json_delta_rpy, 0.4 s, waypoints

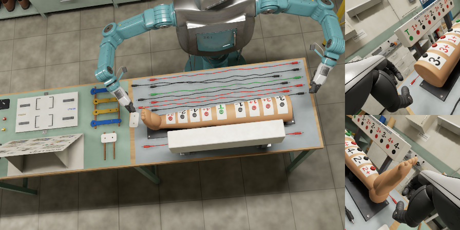R 453 -443 166, 21 23 -95, 90 35 28, 8, tips 17 30 106, 18 64 108, 6 43 74. L 463 399 167, 20 -25 -95, -89 35 -28, 9, tips 18 -30 107, 18 -64 108, 6 -43 74. Base. Camera 1070 -81 1808, -32 -10 -94, 8 99 -13

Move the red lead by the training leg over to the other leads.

{"right": {"position": {"x": 130.6, "y": 1.8, "z": -69.5}, "rotation": {"roll": 4.4, "pitch": 14.2, "yaw": -3.4}, "thumb": {"thumb_x": 0.1, "thumb_y": 0.6, "thumb_z": -0.4}, "index": {"index_x": 0.1, "index_y": 0.4, "index_z": -0.6}, "middle": {"middle_x": -0.1, "middle_y": 0.3, "middle_z": -0.7}}, "left": {"position": {"x": 137.4, "y": -26.2, "z": -70.1}, "rotation": {"roll": -7.1, "pitch": 15.0, "yaw": 2.0}, "grip": 0.08, "thumb": {"thumb_x": 0.0, "thumb_y": 0.1, "thumb_z": 0.0}, "index": {"index_x": -0.1, "index_y": -0.1, "index_z": -0.5}, "middle": {"middle_x": -0.1, "middle_y": -0.8, "middle_z": 0.2}}}
